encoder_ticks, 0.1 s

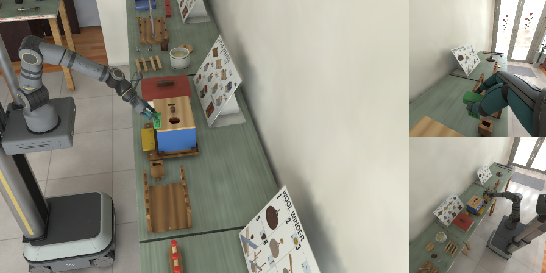R joints 52 16 41 111 93 -35 -22, 556 -200 290, 71 -1 -71, -1 -100 0, 10, tips 13 23 104, 13 54 105, 5 37 57. Torso joints 584. Base. Camera 544 -1462 1350, 12 72 -69, 99 -17 0
2640,2226,2520,3311,3101,1650,1797,10,13,23,104,13,54,105,5,37,57,584,0,0,2048

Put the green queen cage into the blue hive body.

2543,2264,2557,3259,3136,1525,1802,0,13,28,103,13,50,104,5,37,57,584,0,0,2048
